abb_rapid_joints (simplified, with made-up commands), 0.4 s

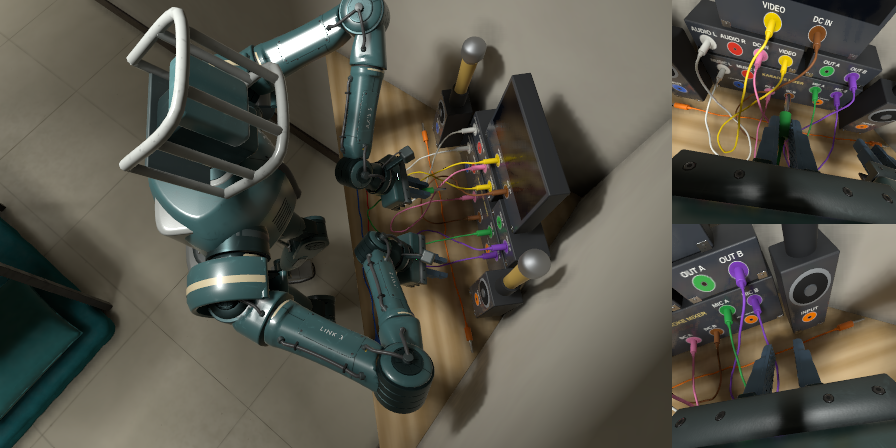R joints 102 34 -128 130 28 -81 -59, 461 -154 938, 76 -11 -64, -14 -99 0, 24. L joints 114 10 -117 125 51 -82 -56, 440 15 1009, 76 1 -65, 1 -100 0, 13. Torso joints 407. Base. Camera 247 -410 1981, -1 35 -94, 99 -10 -5
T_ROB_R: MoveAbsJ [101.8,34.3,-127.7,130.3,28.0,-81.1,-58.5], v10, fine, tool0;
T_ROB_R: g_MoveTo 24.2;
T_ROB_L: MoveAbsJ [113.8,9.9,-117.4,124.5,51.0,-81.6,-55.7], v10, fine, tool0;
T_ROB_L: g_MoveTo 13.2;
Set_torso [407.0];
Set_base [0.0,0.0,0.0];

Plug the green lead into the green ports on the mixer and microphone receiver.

T_ROB_R: MoveAbsJ [93.7,53.2,-125.0,134.7,17.4,-81.4,-66.7], v300, fine, tool0;
T_ROB_L: MoveAbsJ [110.3,-0.4,-115.3,110.3,53.6,-80.0,-59.0], v200, fine, tool0;
T_ROB_L: g_MoveTo 0.0;
Set_torso [404.0];
